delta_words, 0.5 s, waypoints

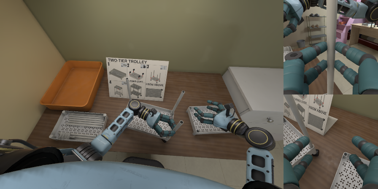R 308 505 255, -39 50 77, 89 -1 45, 70, tips 19 -43 131, 19 43 131, -19 43 131, -19 -43 131. L 146 531 153, 83 -1 -55, -55 -1 -83, 8, tips 19 13 130, 19 -12 130, -19 -12 130, -19 12 130. Base. Head 8 56. Camera 749, 0 83 56, 100 0 0

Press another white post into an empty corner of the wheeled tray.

R away 1 close 1t500500500i500500500m500500500r500500500 L down 18 tipleft 1 close 8t500480490i500531480m500531481r500468479 B500500500
